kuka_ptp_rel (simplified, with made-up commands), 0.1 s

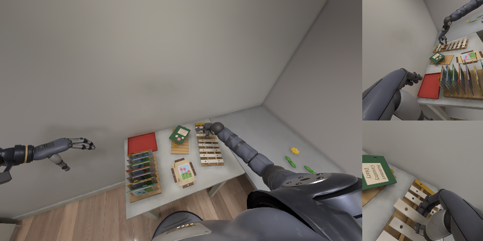R joints 13 35 -22 86 15 -56 39, 555 -353 67, 0 0 -100, 96 -28 0, 18, tips 15 30 125, 24 63 125, 6 62 126, -10 41 59, -22 41 54. L joints 43 75 -54 97 122 -53 -56, 485 314 281, 0 -24 -97, -51 84 -21, 96, tips 15 12 123, 21 -106 124, 4 -106 125, -13 -107 122, -28 -104 102. Torso joints 909. Base. Camera 126 -25 770, 64 -21 -74, -31 -95 0

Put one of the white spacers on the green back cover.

R: PTP_REL {A1 -0.45, A2 1.88, A3 -1.35, A4 2.65, A5 2.30, A6 0.36, A7 -1.72}
R: GRIP(2.7)
L: PTP_REL {A1 -0.03, A2 -0.05, A3 -0.02, A4 -0.07, A5 0.00, A6 0.01, A7 -0.06}
